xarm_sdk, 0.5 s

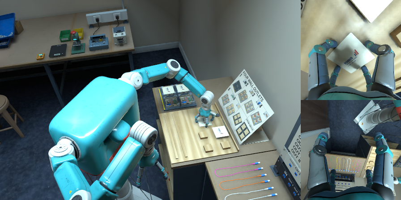R 382 -172 1314, 0 0 -100, 0 100 0, 126, tips 0 -73 123, 72 0 123, 0 72 123, -72 0 123. L 384 560 842, 0 0 -100, 55 -83 0, 87, tips 0 50 123, 50 0 123, 0 -51 123, -50 0 123. Base. Camera 682 -598 2170, -38 62 -69, 88 47 -7
right.set_servo_cartesian([381.8, -172.3, 1314.1, -179.9, -0.2, -180.0])
right.set_gripper_position(850)
right.move_thumb(0.0, -72.6, 123.2)
right.move_index(72.4, 0.0, 123.3)
right.move_middle(0.0, 72.4, 123.3)
right.move_ring(-72.4, 0.0, 123.3)
left.set_servo_cartesian([384.4, 560.2, 842.1, 179.8, -0.1, 33.6])
left.set_gripper_position(587)
left.move_thumb(0.0, 49.8, 123.2)
left.move_index(49.9, 0.0, 123.1)
left.move_middle(0.0, -50.7, 122.9)
left.move_ring(-50.4, 0.0, 123.0)
base.move(0.0, 0.0, 0.0)

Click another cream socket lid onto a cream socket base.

right.set_servo_cartesian([382.0, -172.2, 1314.1, -179.9, -0.2, -180.0])
left.set_servo_cartesian([384.2, 560.5, 848.5, 179.8, -0.1, 33.6])
left.set_gripper_position(460)
left.move_thumb(0.0, 46.1, 123.2)
left.move_index(43.5, 0.0, 123.1)
left.move_middle(0.0, -41.6, 122.9)
left.move_ring(-41.7, 0.0, 123.0)
base.move(0.0, 0.2, 0.0)
